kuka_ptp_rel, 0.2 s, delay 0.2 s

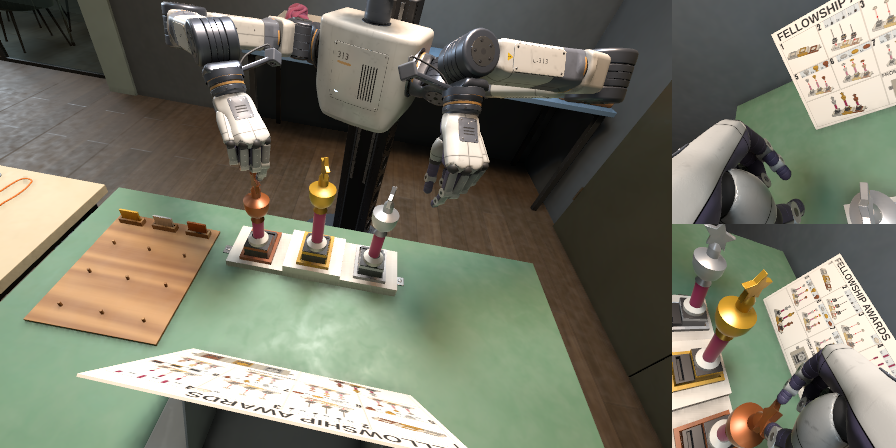R joints 99 25 -84 82 100 -64 -5, 596 7 1038, 0 -1 -100, 46 89 -1, 10, tips 15 29 124, 15 65 125, 7 43 74, -9 40 66, -21 39 59. L joints 141 63 -122 118 80 -86 87, 506 329 1074, 3 -8 -100, -80 -60 3, 11, tips 15 -29 125, 16 -65 125, 7 -43 74, -10 -40 66, -21 -39 60. Torso joints 619. Base. Camera 1009 351 1417, -67 -26 -69, -46 88 12

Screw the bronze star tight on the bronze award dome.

R: PTP_REL {A1 -1.36, A2 0.30, A3 0.02, A4 0.50, A5 -0.44, A6 0.43, A7 -1.03}
R: GRIP(6.4)
R: SET_thumb({thumb_x 0.6, thumb_y 4.0, thumb_z 0.1})
R: SET_index({index_x 0.2, index_y -4.4, index_z 0.3})
L: PTP_REL {A1 0.07, A2 -0.11, A3 0.06, A4 0.09, A5 0.07, A6 -0.11, A7 0.14}
L: GRIP(10.5)
